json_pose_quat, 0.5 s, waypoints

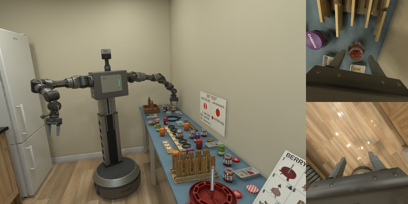R 416 -587 194, 17 -19 -97, -75 -66 0, 68. L 36 872 77, -1 1 -100, 48 88 0, 68. Base. Camera 1891 -614 692, -83 51 -22, 54 84 -5
{"right": {"position": [0.416, -0.587, 0.194], "rotation": [0.051, 0.904, -0.408, 0.118], "gripper": 0.068}, "left": {"position": [0.036, 0.872, 0.077], "rotation": [0.003, -0.250, -0.968, -0.002], "gripper": 0.068}, "base": [0.000, 0.000, 0.000]}

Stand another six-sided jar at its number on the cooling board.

{"right": {"position": [0.416, -0.587, 0.193]}, "left": {"position": [0.034, 0.869, 0.049], "rotation": [-0.001, -0.248, -0.969, 0.000]}}
